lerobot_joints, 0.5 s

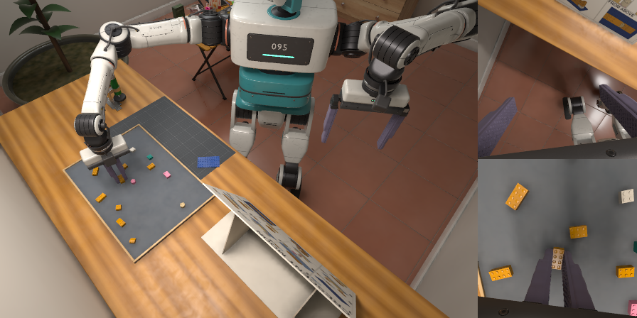R joints 104 61 -122 73 -77 74 -34, 500 -484 820, 0 0 -100, -66 75 0, 15. L joints 135 36 -114 87 -55 97 -135, 462 214 1098, 0 0 -100, 0 -100 0, 128. Torso joints 304. Base. Camera 990 5 1665, -59 -9 -80, -16 99 0
{"right_j1.pos": 104.0, "right_j2.pos": 61.4, "right_j3.pos": -121.6, "right_j4.pos": 72.8, "right_j5.pos": -77.3, "right_j6.pos": 73.8, "right_j7.pos": -33.7, "right_grip.pos": 12, "left_j1.pos": 135.0, "left_j2.pos": 36.4, "left_j3.pos": -114.1, "left_j4.pos": 86.5, "left_j5.pos": -55.4, "left_j6.pos": 97.4, "left_j7.pos": -135.3, "left_grip.pos": 100, "t1.pos": 304.1, "forward.pos": 0.0, "left.pos": 0.0, "turn_left.pos": 0.0}

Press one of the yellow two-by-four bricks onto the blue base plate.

{"right_j1.pos": 109.9, "right_j2.pos": 63.7, "right_j3.pos": -122.6, "right_j4.pos": 84.5, "right_j5.pos": -79.5, "right_j6.pos": 76.3, "right_j7.pos": -33.6, "right_grip.pos": 0, "left_j1.pos": 135.0, "left_j2.pos": 36.4, "left_j3.pos": -114.1, "left_j4.pos": 86.6, "left_j5.pos": -55.5, "left_j6.pos": 97.3, "left_j7.pos": -135.3, "left_grip.pos": 100, "t1.pos": 304.5, "forward.pos": 0.0, "left.pos": 0.1, "turn_left.pos": 0.0}
